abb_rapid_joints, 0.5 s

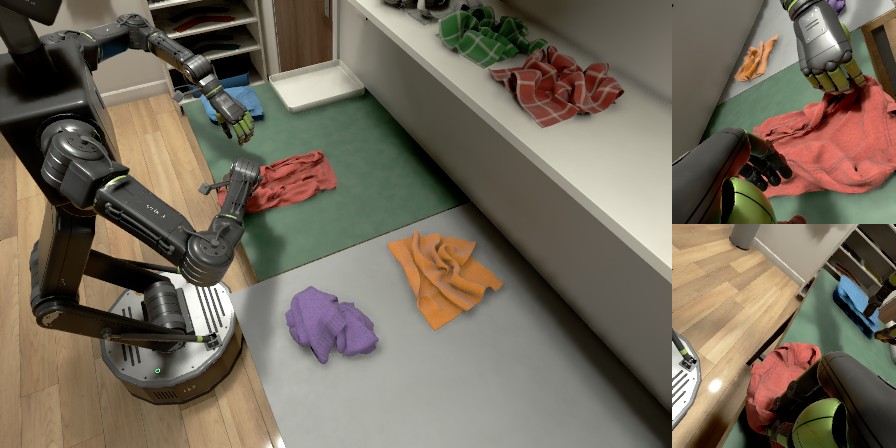R joints 52 51 -77 114 84 -54 -39, 345 -101 854, -1 -1 -100, -5 100 0, 0, tips 16 39 125, 23 50 126, 4 47 125, -12 47 122, -28 49 109. L joints 67 54 -83 121 65 -47 7, 413 97 927, 7 -3 -100, -47 88 -6, 38, tips 15 -21 124, 21 -73 125, 4 -74 125, -13 -75 121, -28 -77 110. Torso joints 458. Base. Camera 224 -1034 1803, 28 59 -76, 91 -42 0
T_ROB_R: MoveAbsJ [52.5,50.7,-77.0,114.3,84.5,-54.0,-38.6], vmax, fine, tool0;
T_ROB_R: g_MoveTo 0.0;
T_ROB_R: Set_thumb [16.0,38.7,125.1];
T_ROB_R: Set_index [22.9,50.0,125.6];
T_ROB_R: Set_middle [4.1,47.4,125.5];
T_ROB_R: Set_ring [-12.2,46.7,121.6];
T_ROB_R: Set_little [-27.6,49.0,109.2];
T_ROB_L: MoveAbsJ [66.9,53.5,-82.9,120.8,65.0,-47.1,7.1], vmax, fine, tool0;
T_ROB_L: g_MoveTo 37.5;
T_ROB_L: Set_thumb [15.4,-21.0,123.9];
T_ROB_L: Set_index [20.9,-73.0,125.2];
T_ROB_L: Set_middle [3.9,-73.9,125.1];
T_ROB_L: Set_ring [-12.6,-75.3,121.4];
T_ROB_L: Set_little [-27.8,-77.4,109.6];
Set_torso [457.9];
Set_base [0.0,0.0,0.0];

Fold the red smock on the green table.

T_ROB_R: MoveAbsJ [52.0,54.6,-75.9,116.5,85.3,-53.3,-38.1], vmax, fine, tool0;
T_ROB_R: Set_thumb [18.0,68.2,111.6];
T_ROB_R: Set_index [19.1,34.8,118.7];
T_ROB_R: Set_middle [4.7,40.1,121.7];
T_ROB_R: Set_ring [-12.2,47.3,121.5];
T_ROB_R: Set_little [-27.7,49.3,109.2];
T_ROB_L: MoveAbsJ [60.3,52.2,-80.9,127.1,41.7,-52.7,36.3], vmax, fine, tool0;
T_ROB_L: g_MoveTo 40.2;
T_ROB_L: Set_thumb [15.4,-19.5,124.6];
T_ROB_L: Set_index [20.9,-74.8,125.1];
T_ROB_L: Set_middle [3.8,-75.5,125.0];
T_ROB_L: Set_ring [-12.7,-75.1,121.4];
T_ROB_L: Set_little [-27.8,-77.2,109.7];
Set_torso [456.3];
Set_base [0.1,0.0,0.0];
